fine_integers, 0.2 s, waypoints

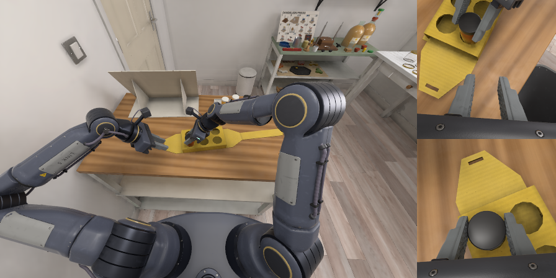R 487 96 71, 11 60 -79, 98 -18 0, 42. L 398 182 145, 27 -51 -82, -88 -47 0, 28. Base. Head 0 52. Camera 48 2 629, 61 0 -79, 0 -100 0
48679,9616,7122,-20281,-16830,-6888,4220,39761,18220,14514,23411,-14063,7380,2760,0,0,0,7,9078

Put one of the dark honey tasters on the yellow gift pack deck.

48674,9578,5534,-20292,-16834,-6898,3258,39748,18218,14520,23410,-14065,7384,2760,2,18,0,12,9077
